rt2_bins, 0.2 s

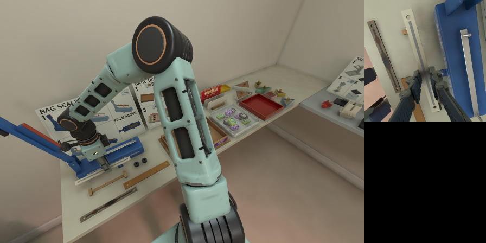R 451 181 99, 1 0 -100, 100 0 1, 19. Base. Camera -10 91 673, 62 -40 -68, -54 -84 0

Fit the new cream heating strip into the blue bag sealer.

0 158 111 140 128 128 128 255 128 128 128
